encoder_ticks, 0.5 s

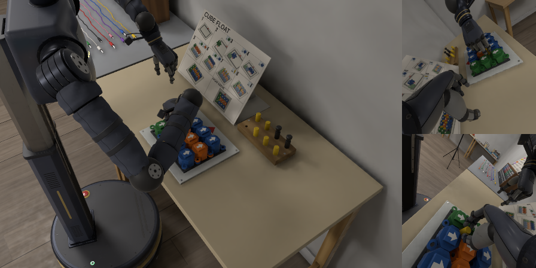R joints 31 38 -55 108 78 -72 -57, 361 -73 77, -2 2 -100, -31 95 3, 15, tips 15 31 124, 24 60 125, 6 62 125, -10 43 56, -22 42 51. L joints 69 62 -101 127 53 -37 17, 385 139 128, 0 0 -100, -50 86 0, 41, tips 15 -8 125, 15 -85 125, 6 -43 74, -10 -40 66, -21 -39 60. Torso joints 835. Camera 187 -1048 1089, 19 65 -74, 96 -28 0
2396,2480,1421,3281,2941,1224,1396,15,15,31,124,24,60,125,6,62,125,-10,43,56,-22,42,51,2835,2754,897,3498,2649,1625,2238,41,15,-8,125,15,-85,125,6,-43,74,-10,-40,66,-21,-39,60,835

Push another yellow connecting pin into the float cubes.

2416,2491,1436,3315,2925,1211,1462,30,15,25,124,24,70,125,6,69,125,-10,41,63,-21,40,57,2835,2754,897,3498,2649,1625,2239,41,15,-8,125,15,-85,125,6,-43,74,-10,-40,65,-21,-39,60,835
